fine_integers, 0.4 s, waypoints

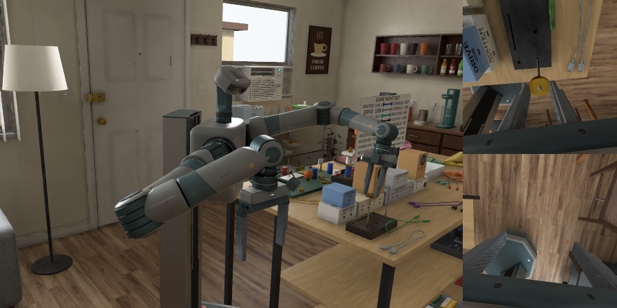R 282 -544 233, 0 0 -100, -63 -78 0, 128. L 651 126 189, -16 -24 -96, 83 -56 0, 38. Base. Camera 376 -1464 712, -19 95 -24, 98 20 3
28249,-54436,23347,29585,-10477,54,12800,65145,12635,18918,26265,13960,-3922,3809,0,0,0

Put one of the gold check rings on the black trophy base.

28308,-54409,23366,29581,-10475,36,12800,65160,12716,11464,27125,12516,-4062,3217,2,-1,2
